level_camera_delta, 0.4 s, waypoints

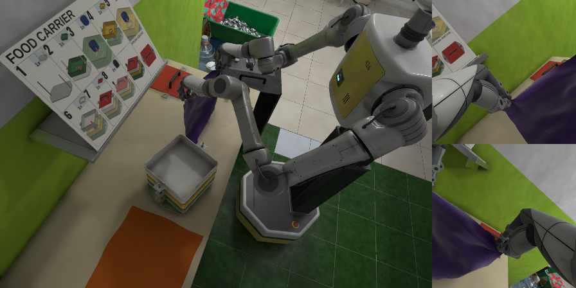R 116 757 915, -27 95 12, -87 -30 40, 0, tips 17 41 134, 24 53 135, 6 52 136, -11 51 131. L -12 756 718, -25 95 16, 81 30 -51, 0, tips 17 -40 135, 24 -52 135, 6 -53 134, -11 -52 132. Base. Camera 1817, 11 83 54, 99 -14 0

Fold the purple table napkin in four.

R508449490506503513500t501516494i498488495m500495497r500500500 L495450498509507512500t502479493i498509496m500503498r500500500 B500500500
